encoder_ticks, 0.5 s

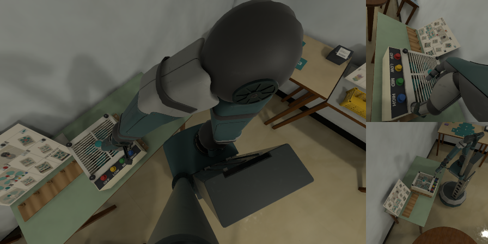R joints -70 1 141 1 0, 182 386 1002, 0 -1 -100, 33 94 -1, 42, tips 15 8 124, 15 85 125, 6 43 74. Torso joints 647. Base. Camera -8 152 1573, 34 -13 -93, -37 -93 0
1247,2065,3650,2061,2047,42,15,8,124,15,85,125,6,43,74,647,0,0,2048

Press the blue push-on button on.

done
